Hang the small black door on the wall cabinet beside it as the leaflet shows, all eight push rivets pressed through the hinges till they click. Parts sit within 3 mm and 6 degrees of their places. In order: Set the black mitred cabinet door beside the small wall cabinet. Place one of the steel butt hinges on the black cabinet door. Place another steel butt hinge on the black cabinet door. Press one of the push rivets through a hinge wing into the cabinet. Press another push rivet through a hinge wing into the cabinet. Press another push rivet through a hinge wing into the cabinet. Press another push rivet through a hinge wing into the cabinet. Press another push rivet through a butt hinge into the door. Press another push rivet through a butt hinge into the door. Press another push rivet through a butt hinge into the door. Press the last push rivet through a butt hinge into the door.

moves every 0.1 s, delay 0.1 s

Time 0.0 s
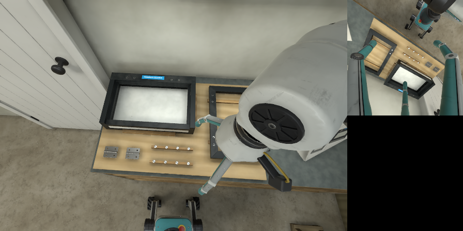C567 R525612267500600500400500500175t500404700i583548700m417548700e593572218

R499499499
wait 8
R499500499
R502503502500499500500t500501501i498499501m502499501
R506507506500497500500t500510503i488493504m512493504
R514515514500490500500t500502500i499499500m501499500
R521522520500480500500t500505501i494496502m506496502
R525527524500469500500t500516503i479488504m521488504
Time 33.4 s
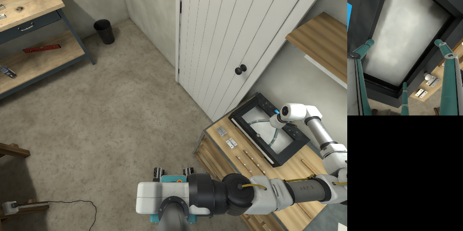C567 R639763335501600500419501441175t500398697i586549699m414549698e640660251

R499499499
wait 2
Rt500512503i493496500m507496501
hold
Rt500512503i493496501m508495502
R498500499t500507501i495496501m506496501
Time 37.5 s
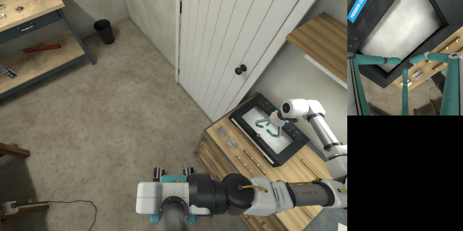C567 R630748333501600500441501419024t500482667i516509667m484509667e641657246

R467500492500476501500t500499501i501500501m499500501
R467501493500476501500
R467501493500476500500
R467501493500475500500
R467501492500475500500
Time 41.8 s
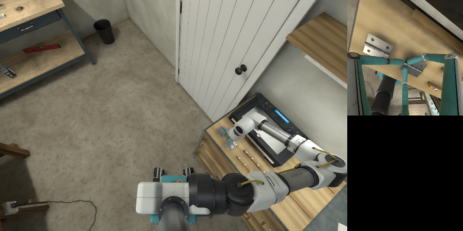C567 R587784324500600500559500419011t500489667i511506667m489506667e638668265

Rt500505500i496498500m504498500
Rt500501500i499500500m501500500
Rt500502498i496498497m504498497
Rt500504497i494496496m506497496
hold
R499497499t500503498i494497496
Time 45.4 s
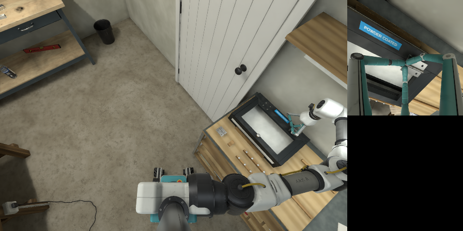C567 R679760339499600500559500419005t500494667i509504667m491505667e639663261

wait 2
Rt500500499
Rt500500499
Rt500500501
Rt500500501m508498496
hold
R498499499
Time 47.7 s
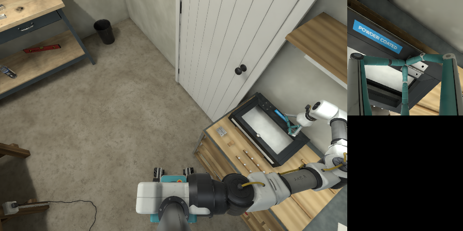C567 R679765340500600500559500419006t500493668i509504667m491505667e638665263

Rt500497499i503502500m497502500
Rt500497500i503502500m497502500
Rt500492500i507504500m493504500
Ri507505501m493504501
Ri506504501m494504501
Ri503503501m496502501
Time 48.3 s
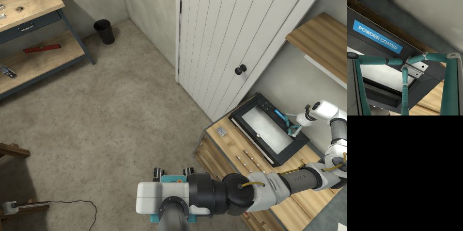C567 R679765340500600500559500419022t500484667i516508667m484509667e638665263

R499495499
R499489499i501501501m499501501
R495478499i499500501m501500501
R489465499i497498500m504498500
R475461500
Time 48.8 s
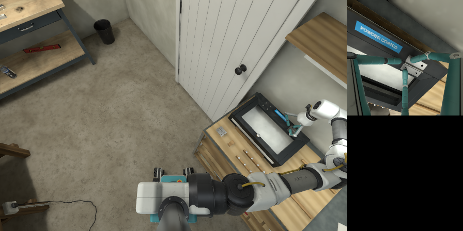C567 R679763339500600500559500420028t500483667i518511668m481511668e638664262

R456467501
R439479501i499499500m501499500
R430489502
R426495502
R424497503
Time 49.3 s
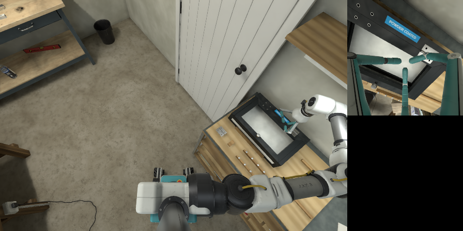C567 R662752340501600500559500419022t500483667i515509668m485509668e640660255

R424498503
R424498503
R424498502
R424498503
R424498503
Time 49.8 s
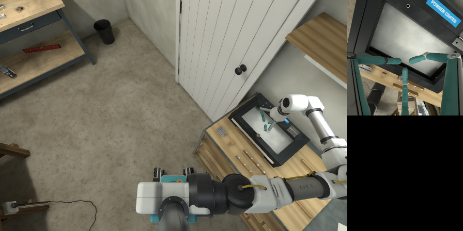C567 R633752342501600500559500419022t500483667i515509668m485509668e640660254

R424499503
R425499502500501500500e497504525
R424499503
R424498503
R424499503
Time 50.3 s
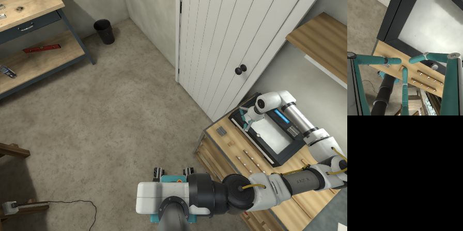C567 R603752343501600500559500419022t500483667i515509668m485509668e639662264

R430508502
R438524502
R453540501
R468551500
R482553499
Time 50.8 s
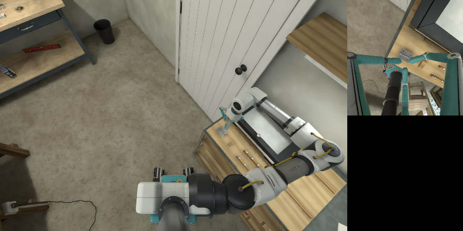C567 R577758344501600500559500419022t500483667i515509668m485509668e634667279

R492549498
R497539499e496511505
R498528498e497506504
R499517499
hold
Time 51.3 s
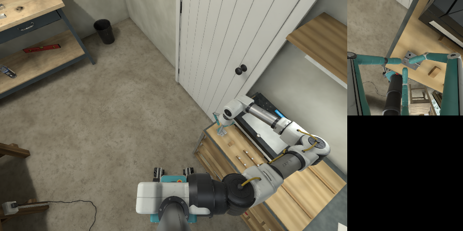C567 R572777344500600500558500419022t500483667i515509668m485509668e631673285

hold
R499500499
hold
hold
R499502499
R500506499
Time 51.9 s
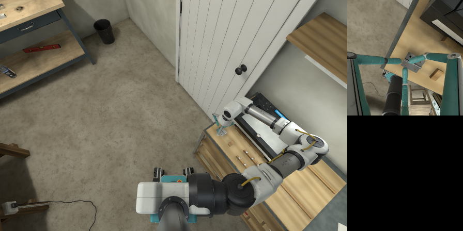C567 R572779344500600500559500419022t500483667i515509668m485509668e630673285

R500511498
R500513498
R499512499500500501500
R499508499
R499504499
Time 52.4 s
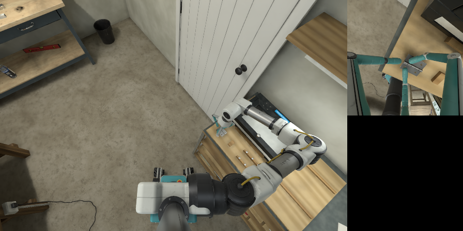C567 R573784344500600500559500419022t500483667i515509668m485509668e630675286

hold
hold
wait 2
Rt500505500i496497500m505498500
hold
Rt500505500i495497500m505497500
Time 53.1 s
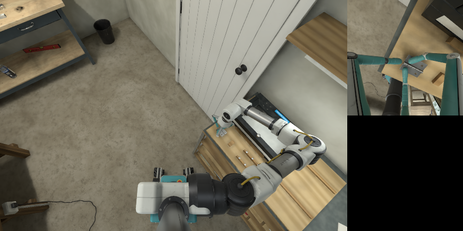C567 R573785344499600500559500419017t500486667i513507668m487508668e630676285

Rt500505500i495498500m504497500
Rt500505500i495498500m504497500
Rt500505500i495498500m504497500
Rt500501499i498499498m503499498
R499500499t500503497i495497496m506497496
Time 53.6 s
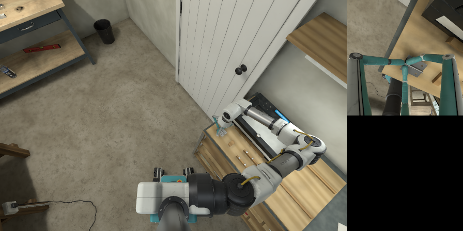C567 R573784344499600500558500419007t500491668i509505669m491505669e630675286

Rt500504496i493496495m507497495
hold
R499497499t500503498i493497496
R499493499
R499485499
R499476499
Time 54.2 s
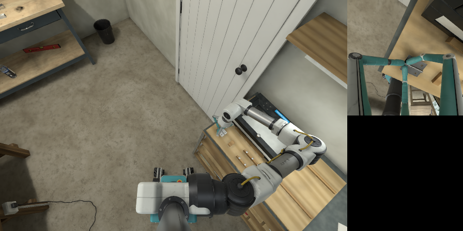C567 R573784344499600500559500419006t500492666i509505668m491504668e630675285

R499466499
R499456499
R502446501
R505437503
R516439508
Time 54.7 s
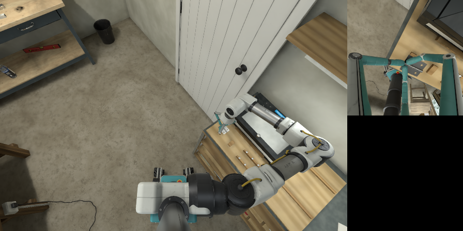C567 R573768344499600500558501419006t500492666i509505668m491504668e632671283

R531449515
R547464523
R557479529t500502500m507499496
R563490531
R565496533500500499500e500496501
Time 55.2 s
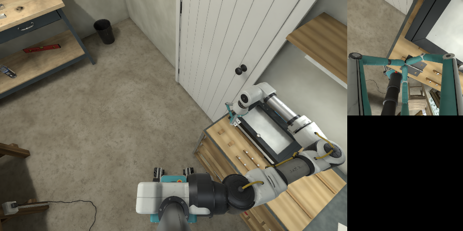C567 R589752352499600500558500419006t500492667i509505668m491504668e635665278

R565498533
R566498533
R566498533
R566498533
R565499533
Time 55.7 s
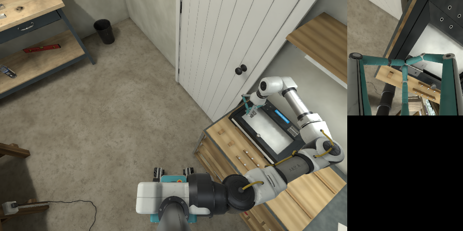C567 R615752367499600499558500419006t500492667i509505668m491505668e634664280

R564500532
R561502531
R556505528
R546511522
R534517516
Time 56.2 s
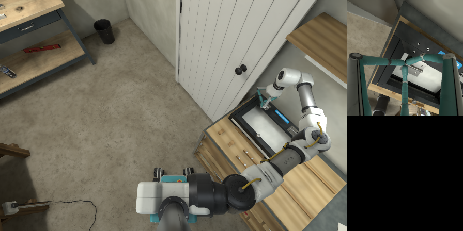C567 R640753380499600499558500419006t500492667i509505668m491505668e628667290

R521519509
R510517504
R504511501
Rt500501499i492498495m508499495
hold
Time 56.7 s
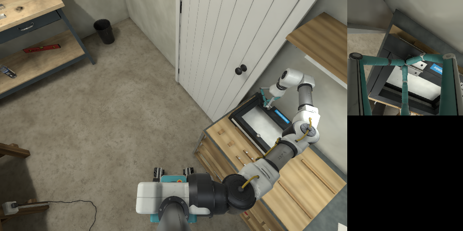C567 R648760383499600500558500419006t500492667i509505668m491505668e622671298

Ri492498496
R498499498t500501500m508499496
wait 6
R498497498
hold
hold
hold
R498501497
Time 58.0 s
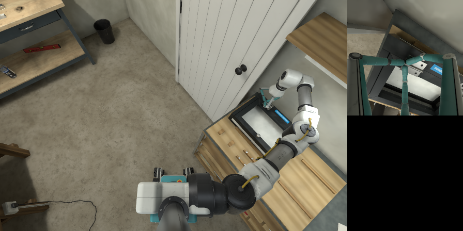C567 R648761383500600500558500419007t500491667i509505668m491505667e622671298

R498505496500499500500
R498508496
R498509496
R498508497500499500500i492499496
R498505498
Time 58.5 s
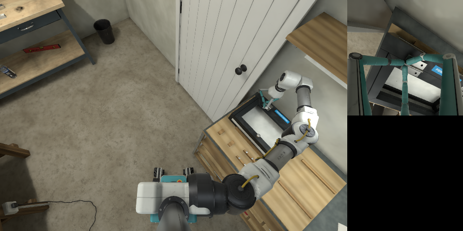C567 R647764383500600500559500419007t500491667i509505668m491505667e622672298

R499502498
hold
R499499498
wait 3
Ri494499497m506499497
Rt500501500i498500499m502500499
Rt500499500i501500500m499500500
Rt500498500i501501500m499501500
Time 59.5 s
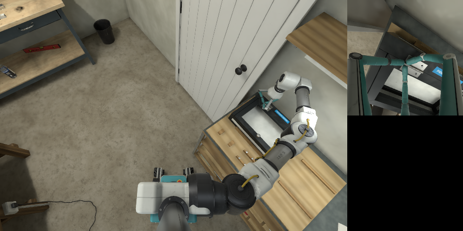C567 R648765383500600500560500420008t500490667i510505667m491505667e622673298

Rt500497500i502501500m498501500
Rt500497500i503502500m497502500
Rt500496500i505503501m495503501
hold
Ri504502501m497502501
Rm498501500
R498498499
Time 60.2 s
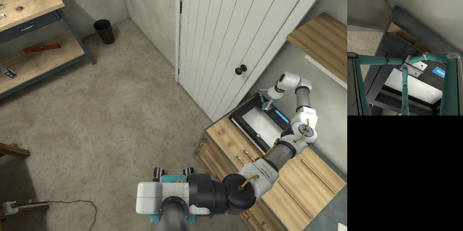C567 R648765383500600500560500420019t500485667i515508668m486508668e622673298

R498493499
R498485498m501500500
R496471493501502499500i499499500m501499500
R492461485501507499500i498499500
R486463470500518500500m501500500
R480473457500531500500m501500500
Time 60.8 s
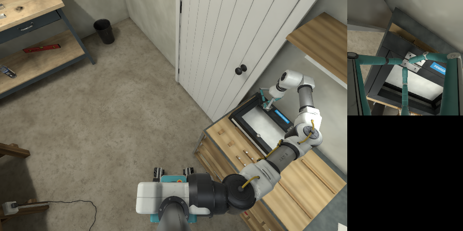C567 R647758381501600500558500418019t500485667i515508668m486508668e625669294

R477484450500541501500
R476492449500546501500t500499500
R476496449500548501500
R475498450499549501500
R476498450499550501500
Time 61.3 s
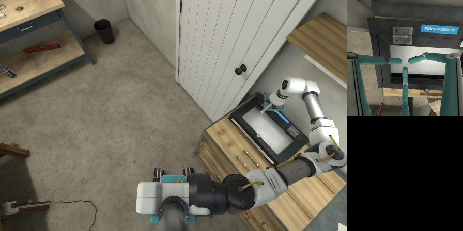C567 R639752364501600501509501400019t500484667i514508668m487508667e635664274

R476498451499550501500
R476498450499550501500
R476499450500550501500
R477499450500550501500
R477499450500549501500
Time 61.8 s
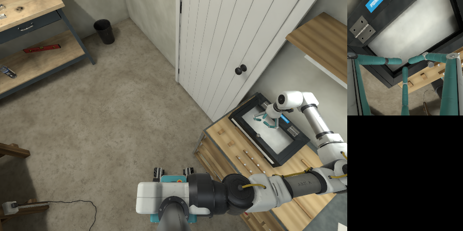C567 R630752344501600500444501417019t500484667i514508668m487508667e640660257

R476498451500549501500
R476498451499549501500
R476498451499550501500
R477499451499550501500e498493460
R477502450500550501500e496495458
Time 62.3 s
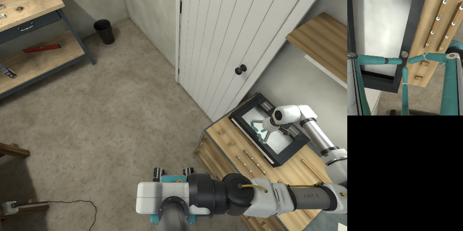C567 R622752325501600500404501472019t500484667i514508668m487508667e641655241

R477507451500548501500
R479524457500541501500
R482542464499532501500
R488555476499520501500
R492558486
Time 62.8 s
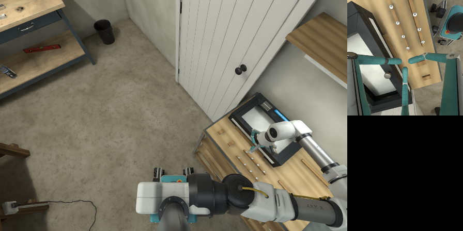C567 R614758307500600500406500533019t500484667i514508668m487508667e640653229

R496553493
R498544496
R498532498
R498521499
R498512499
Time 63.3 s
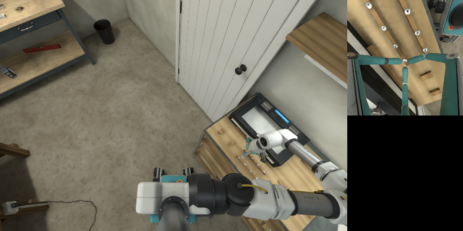C567 R612779303499600499409500541019t500484667i514508668m487508667e641655236

R499505499
hold
hold
R499499499
hold
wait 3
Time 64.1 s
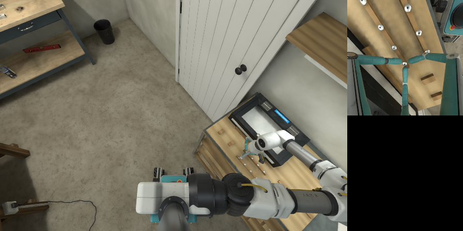C567 R612782303499600499409500541019t500484667i514508668m487508667e641656238

R499499500
R499500501
hold
R499499500
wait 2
R499499500t500505500i495497499m504497500
R499500501
Rt500505500i495498500m504498500
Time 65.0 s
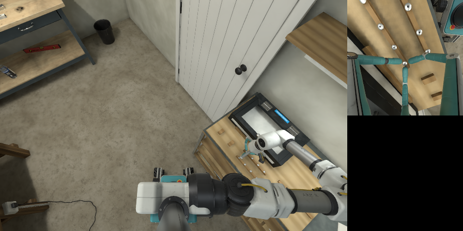C567 R612782304499600499409500541016t500485667i513507668m488507667e641656238

R499500500t500505500i496498500m504498500
Rt500505500i496498500m504498500
Rt500500499i499499500m501500500
Rt500502498i496498497m504498497
Rt500503497i494497496m505497496
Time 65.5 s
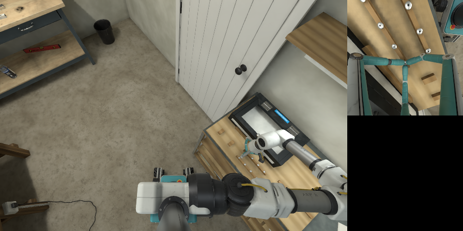C567 R612782304499600499409500541006t500492668i509505668m491505668e641656239

hold
Rt500503499
Ri495497497
hold
hold
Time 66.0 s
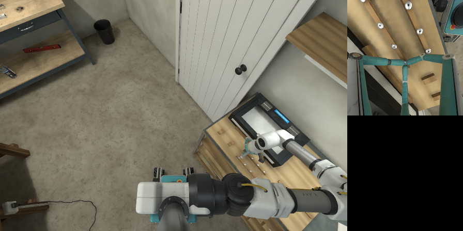C567 R612783304500600499409500541006t500492667i508505668m491505668e641656239

R499496499t500507496i489494493m511494493
R499491499t500513491i482490487m518490487
R499483499t500517488i477488483m523487483
R498474499
R498465500i477487483m523487483e498495481
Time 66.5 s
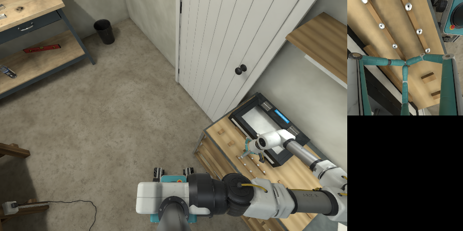C567 R612781304499600499409500541006t500492666i509505667m491505667e641656237

R499456501
R501447504500501500500
R504442508500502500500
R509446521500508500500
R516455534500513500500
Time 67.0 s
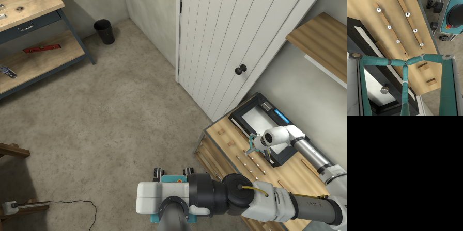C567 R613763305500600500409500542006t500492666i509505667m492505667e640653229

R522471546500519500500
R526485553499522500500
R527494557500524500500i476488482m523487482
R528497558500524499500
R528498558500524499500
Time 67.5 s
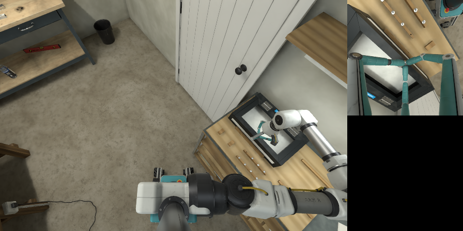C567 R622752323499600499422500563006t500492666i509505667m492505667e641655239

R528498558500524499500
R528498558501524499500
R528498558501524499500
R528499557501524499500e490511554
R528498557501525499500t500516490i475488482e487508555
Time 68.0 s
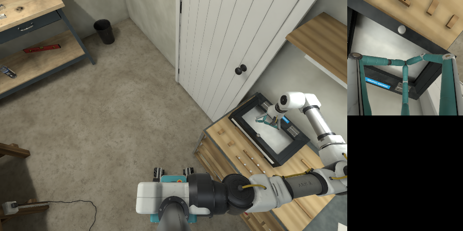C567 R633752346499600499447500585006t500492666i509505667m492505667e639661259

R528498558501525499500
R528499557501524499500
R527501555501520499500
R525505550501515499500
R520510542501509498500
